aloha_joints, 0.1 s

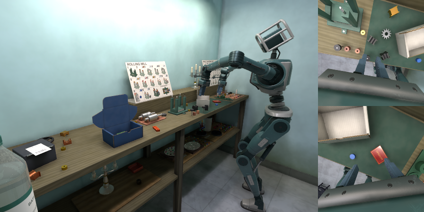R joints 101 43 -106 118 -96 73 -123, 422 -139 109, 16 5 -99, 32 -95 0, 76. L joints 118 44 -124 100 102 -65 31, 506 221 151, 17 -6 -98, -31 -95 0, 26. Torso joints 408. Base. Camera 171 1649 449, 44 -86 -27, -89 -45 0
[2.062, 0.773, -2.166, 1.750, 1.788, -1.135, 0.546, 0.24, 1.758, 0.749, -1.854, 2.062, -1.673, 1.278, -2.141, 0.69, 0.408, 0.000, 0.000, 0.000]

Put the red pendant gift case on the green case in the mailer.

[2.061, 0.773, -2.167, 1.750, 1.786, -1.134, 0.546, 0.24, 1.744, 0.841, -1.870, 2.044, -1.646, 1.229, -2.497, 0.69, 0.409, 0.000, 0.000, 0.000]
